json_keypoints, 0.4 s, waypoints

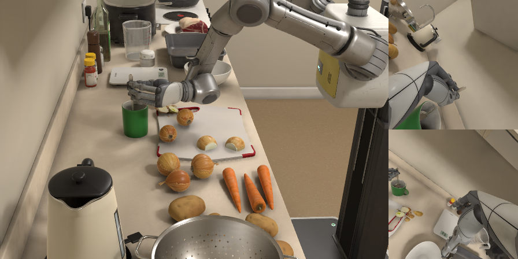R 582 -176 361, 0 0 -100, 100 0 0, 104, tips 9 -10 133, 25 112 135, 7 113 135, -11 113 131. L 764 184 170, 97 -23 10, -23 -97 -2, 0, tips 17 -43 134, 23 -56 135, 6 -55 135, -11 -53 131. Camera 700 1596 754, -8 -89 -46, -100 7 3
{"right": {"points": [582.4, -175.6, 481.2, 520.3, -175.7, 361.3, 644.0, -175.6, 361.0], "thumb": [8.8, -10.0, 133.1], "index": [24.9, 112.2, 134.9], "middle": [6.5, 112.7, 135.3], "ring": [-11.4, 113.1, 131.3]}, "left": {"points": [648.4, 212.3, 158.3, 762.1, 174.6, 170.0, 766.8, 194.1, 170.5], "thumb": [17.3, -43.0, 133.5], "index": [23.4, -56.2, 135.1], "middle": [5.9, -54.6, 135.0], "ring": [-10.8, -53.3, 131.1]}}

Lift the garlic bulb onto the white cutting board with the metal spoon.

{"right": {"points": [582.3, -175.4, 481.3, 520.3, -175.5, 361.4, 644.0, -175.4, 361.2]}, "left": {"points": [651.9, 220.7, 149.7, 765.8, 182.9, 160.2, 770.6, 202.8, 158.6], "thumb": [20.3, -74.7, 117.7], "index": [20.3, -36.5, 125.1], "middle": [5.4, -44.6, 129.6], "ring": [-10.7, -50.2, 129.9]}}
